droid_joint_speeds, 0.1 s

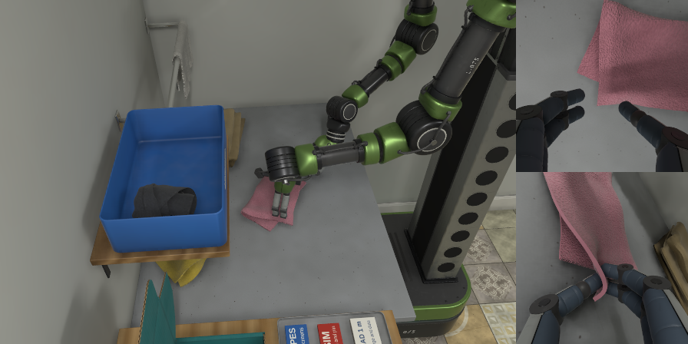R joints -35 -14 85 18 -47 39, 427 -3 25, 78 16 -60, 60 -46 65, 0, tips 0 -6 141, 12 7 144, -12 6 144. L joints 6 8 78 37 -101 66, 497 198 73, 5 -1 -100, -33 -94 -1, 40, tips 0 29 145, 12 -29 146, -12 -28 146. Torso joints 722. Base. Camera 574 1041 1001, -1 -73 -68, -100 4 -3

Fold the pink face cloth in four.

[0.00, 0.00, 0.00, 0.00, 0.00, 0.00, 1.00, 0.000, 0.000, 0.000, 0.000, 0.000, 0.000, 0.000, 0.000, 0.000, 0.01, -0.05, -0.18, -0.01, 0.33, 0.08, 0.73, 0.000, -0.035, -0.018, 0.000, 0.023, -0.011, 0.000, 0.026, -0.018, 0.000, 0.000, 0.000, 0.00]
